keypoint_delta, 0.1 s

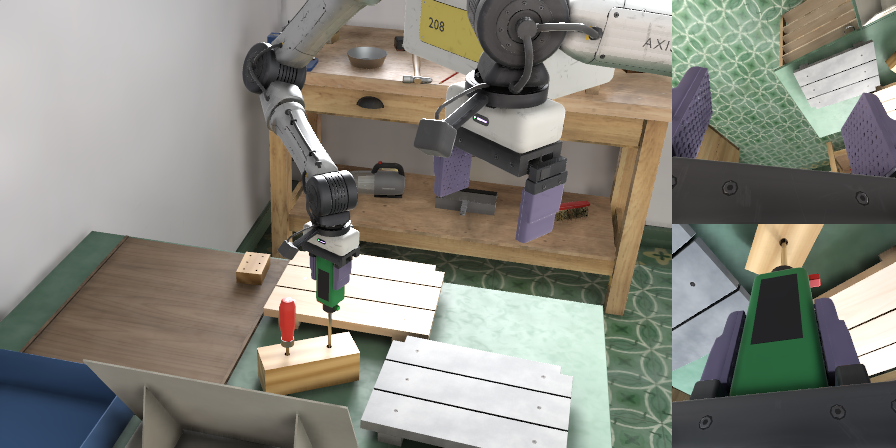R 4 850 1291, 0 100 0, -78 0 62, 42. L 149 355 667, 0 100 0, -60 0 80, 94. Base. Camera 1088, 1 50 87, 100 -2 0

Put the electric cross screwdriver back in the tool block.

R500511500492501506507501494 L500500500 B500500500
